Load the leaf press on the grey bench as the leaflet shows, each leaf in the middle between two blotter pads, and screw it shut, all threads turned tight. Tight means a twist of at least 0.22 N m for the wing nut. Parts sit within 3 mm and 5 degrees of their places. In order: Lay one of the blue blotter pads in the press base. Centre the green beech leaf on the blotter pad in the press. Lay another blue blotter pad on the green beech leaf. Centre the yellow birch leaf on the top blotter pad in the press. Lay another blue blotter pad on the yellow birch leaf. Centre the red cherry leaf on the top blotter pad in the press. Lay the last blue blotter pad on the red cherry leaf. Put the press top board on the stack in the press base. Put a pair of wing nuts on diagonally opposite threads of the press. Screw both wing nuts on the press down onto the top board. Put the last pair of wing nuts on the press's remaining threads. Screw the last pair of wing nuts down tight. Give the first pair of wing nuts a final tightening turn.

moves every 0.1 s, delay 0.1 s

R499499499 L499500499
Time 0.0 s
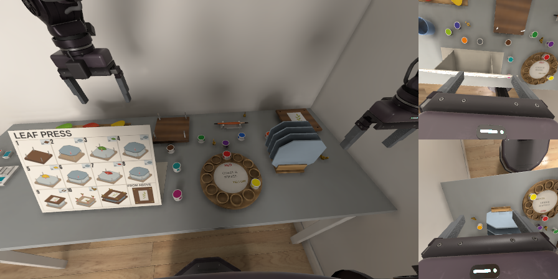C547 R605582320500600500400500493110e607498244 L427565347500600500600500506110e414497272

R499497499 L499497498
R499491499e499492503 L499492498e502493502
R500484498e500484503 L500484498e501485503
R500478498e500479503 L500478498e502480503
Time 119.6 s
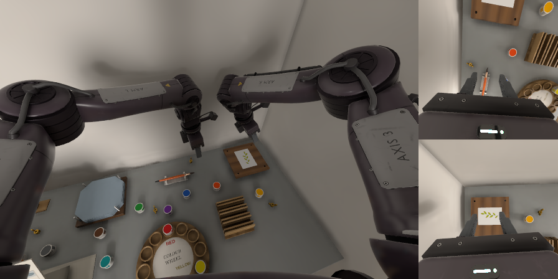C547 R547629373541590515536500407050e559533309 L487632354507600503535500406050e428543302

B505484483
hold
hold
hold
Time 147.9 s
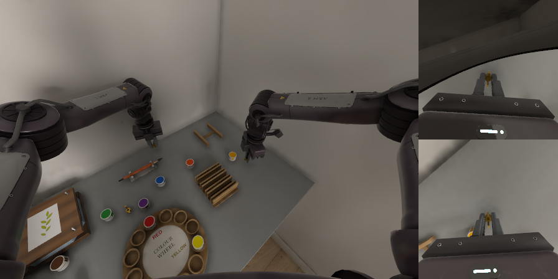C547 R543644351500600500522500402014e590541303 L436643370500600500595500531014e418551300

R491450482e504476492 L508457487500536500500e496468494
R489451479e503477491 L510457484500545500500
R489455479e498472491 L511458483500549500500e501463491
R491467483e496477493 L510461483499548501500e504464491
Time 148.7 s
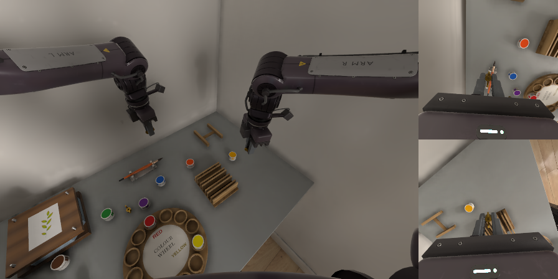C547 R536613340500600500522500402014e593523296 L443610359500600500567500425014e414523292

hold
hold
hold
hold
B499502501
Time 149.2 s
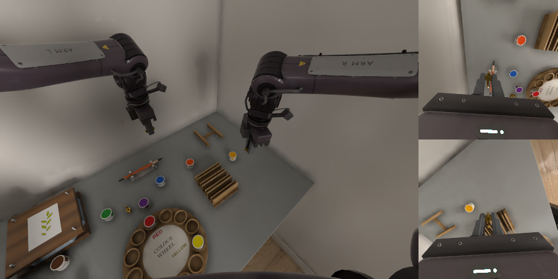C547 R536613340500600500522500402014e593523296 L443608359500600500560500420014e414522291

B495508503
L499499498 B490518506
B484527510
B479535513
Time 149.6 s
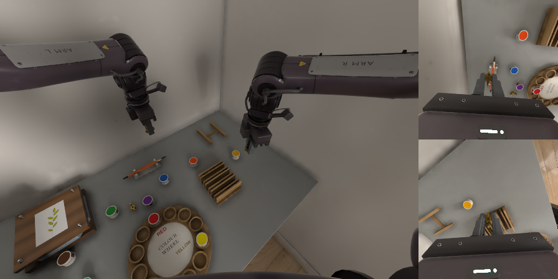C547 R535613340499600499522500402014e593523295 L443608358499600500560500420014e414522291

B475542516
B472548518
B469552520
B467554521
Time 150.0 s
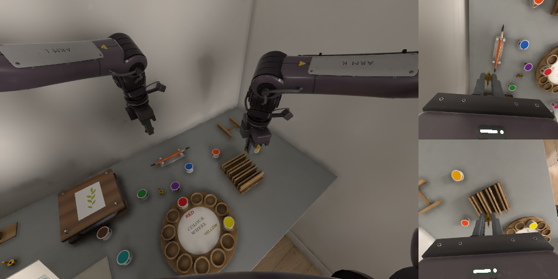C547 R536613340500600500522500402014e596523297 L443608358500600500560500420014e417522293

B466556521
B465557521
B466555521
B469552520
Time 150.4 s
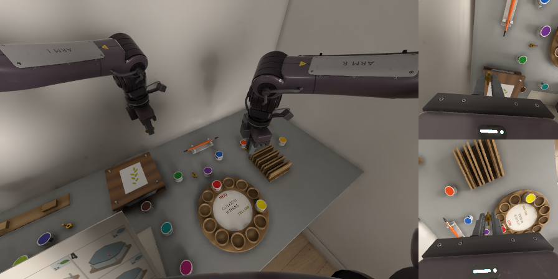C547 R536613340500600500522500402014e597523297 L443608358500600500560500420014e417522294

B472547518
B475542516
B479535514
B484528511
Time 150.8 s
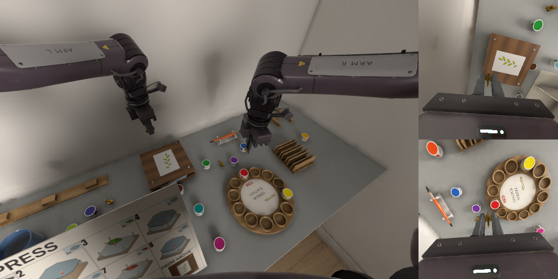C547 R537613340500600500522500402014e596523297 L444608359500600500560500420014e417522293

B489519507
B494510503
hold
hold
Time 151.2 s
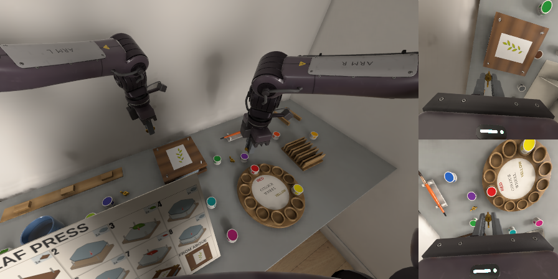C547 R537612341500600500522500402014e594523297 L444608359500600500560500420014e416522292

hold
hold
hold
hold
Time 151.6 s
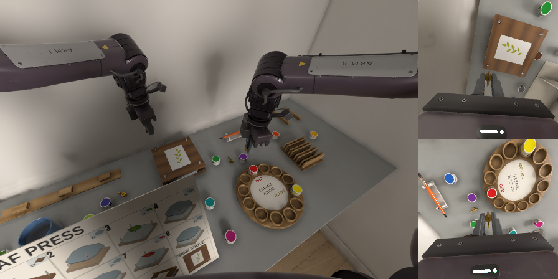C547 R536613340500600500522500402014e593523296 L443608359500600500560500420014e414522291

hold
hold
hold
R495501499500494500500 L500508499500498500500
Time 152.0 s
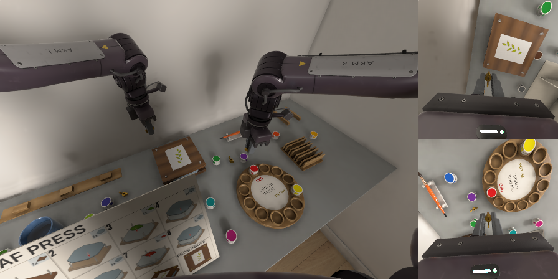C547 R536613340500600500522500402014e593523296 L443608359500600500560500420014e414522291

R488502499500485500500 L501518499500497500500
R479505499500474500500 L501530501500495500500
R472509500500465500500 L501537502500494500500
R467511500500457500500e468497513 L501533501501494500500
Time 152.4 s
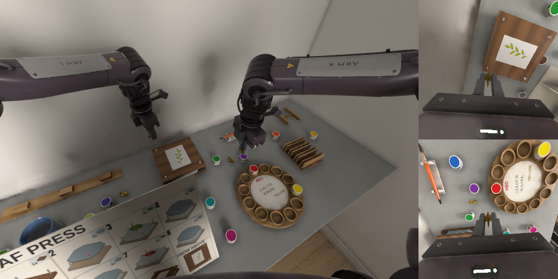C547 R530615340500600500549500413014e589523298 L444618359500600499565500424014e414526293

R463511500501453501500e464495512 L501522500501496500500
R462510499501451501500 L501510498
R463510499500451500500 L500502498500499500500
R463511499500451500500
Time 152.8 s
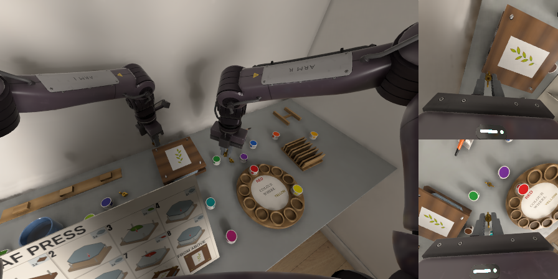C547 R516619340500600500591500458014e575521303 L444627360500600500568500427014e414532295

R463511500501452501500
R466511500500455501500e461500502
R470509500500460500500 L501499498
R478505499501470501500
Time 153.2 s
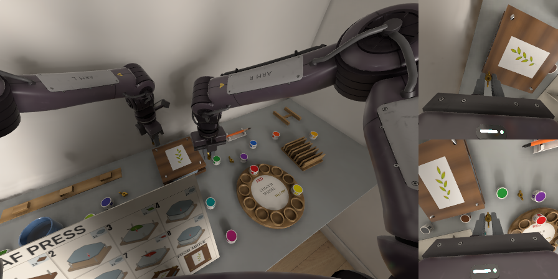C547 R498625341501600499593500536014e558520305 L444627360500600500569500427014e414532295

R486503499500481501500
R495501499500491500500
R500500499
hold
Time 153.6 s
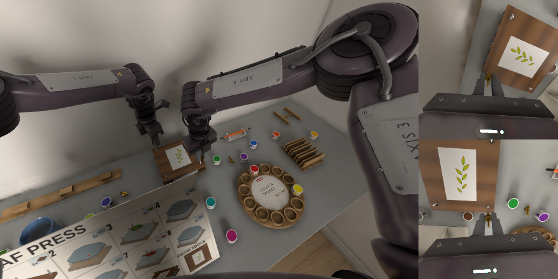C547 R492626341500600500581500558014e550520305 L444626360500600500569500427014e414532295

hold
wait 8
R502500499
hold
hold
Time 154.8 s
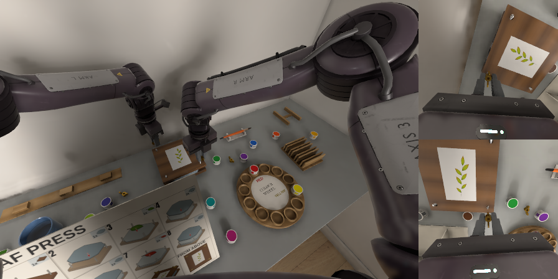C547 R493626341500600500581500558014e550520305 L444626360500600500569500427014e414532295

hold
R499504501 L499504497
R497509504 L497510495
R497513504 L496513495
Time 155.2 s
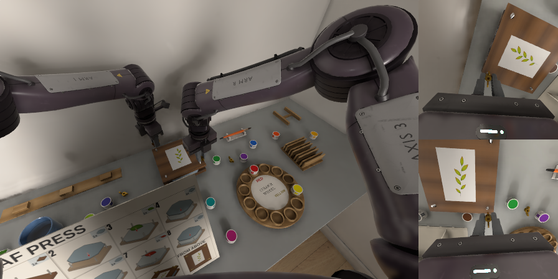C547 R492627341500600500581500558014e549521305 L444627359500600500569500427014e414532295

R497513503 L496513495
R499510502 L498511496
R501507500 L500507498
R502505499 L502504499
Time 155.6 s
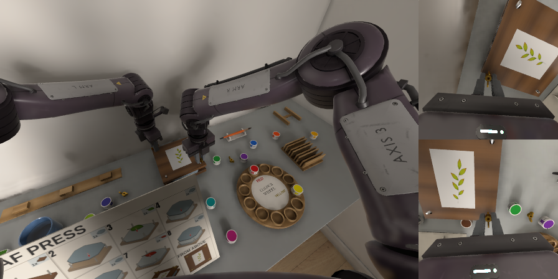C547 R491633343500600500581500558014e547525306 L442633358500600500569500427014e412535295

R502504498 L502503499
hold
hold
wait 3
R502500499500525500500 L500500499500525500500
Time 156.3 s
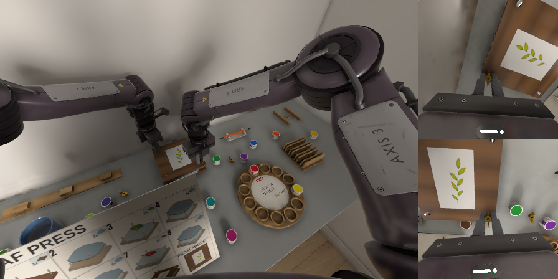C547 R491634343500600500581500558014e547526307 L443634358500600500569500427014e412536296

R502500500500550500500 L500500500500550500500e505498502
R503500499500558500500 L500500500500558501500e504503503
R503500499500559500500 L500500500500559503500e505503503
R503500499500559500500 L500500500501558507500e507500503
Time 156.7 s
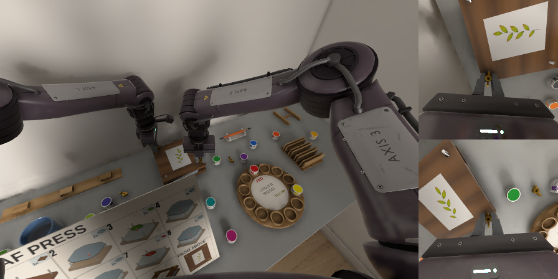C547 R491635343500600500600500503014e550531309 L442635358500600500516500401014e413536296

R503500499500559500500 L500500500504558511500e506497502
R503500498500559500500 L500500500506558509500e496496497
R503500498500559500500 L501500500505558506500e487499493
R503500498500558500500e502511502 L501500500503557503500
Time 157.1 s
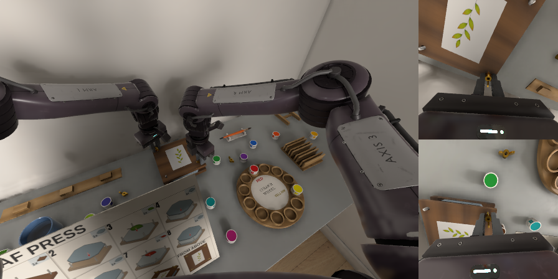C547 R491635343500600500556500417014e553538311 L442634358491599511426500433014e412534295

R502500498500557500500e499505501 L501500500500557500500
R502500498500558500500e498500500 L501500499496557500500e498496498
R502500498500558500528e498500500 L501500499493558501528
R502500498500557500500e498500500 L501500499491557503500
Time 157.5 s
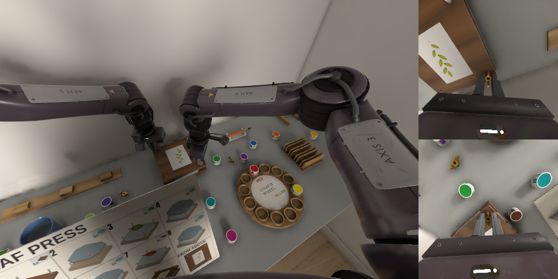C547 R492635343500600500472500404014e555541312 L443635359502599512401500513014e408531292

R502500498500554500500e498501500 L501500499491553505500e528498513
R502500498500517500500 L502500499497517502500e503517507
R502500498500471500500 L502499498505471498500e476527496
R499498498500447500500 L498499498509447497500
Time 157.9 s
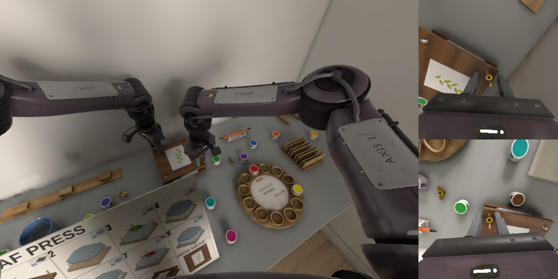C547 R492635342500600500434500425037e554540311 L443635358502600504416500554042e412532294

R498498498500441500500 L498498498510442498500
R500499499500442500500 L500498499507443499500
R502499500500443500500 L502499500503444500500e511506508
R502500500500443501500 L502500500499443500500
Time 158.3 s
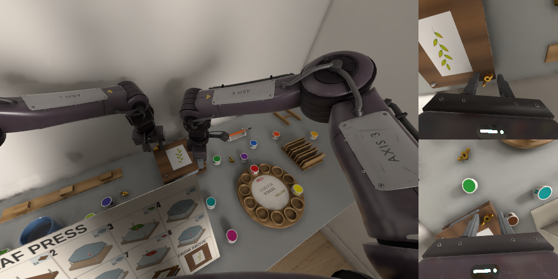C547 R492635342500600500515500401042e553535310 L443635359496599515404500471042e404539292

R501500500500442501500 L501499499497442498500e522504513
R500499499500442500500 L500499497495442494500
R500498499501441500500 L500498498495442490500e508505505
R500499499501441500500 L500500497497442491500e503504502
